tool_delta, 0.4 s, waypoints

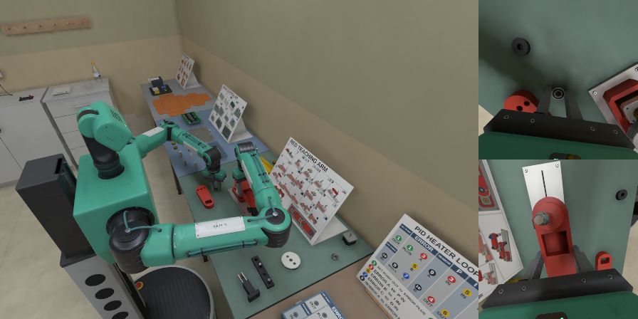R -2 780 861, -1 100 -1, -89 -1 -45, 58. L -162 898 1008, 0 100 0, 94 0 -35, 27. Base. Camera 1713, -3 58 81, 100 4 0

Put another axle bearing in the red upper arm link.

R485482511501499504490 L500500501500500500473 B500500500
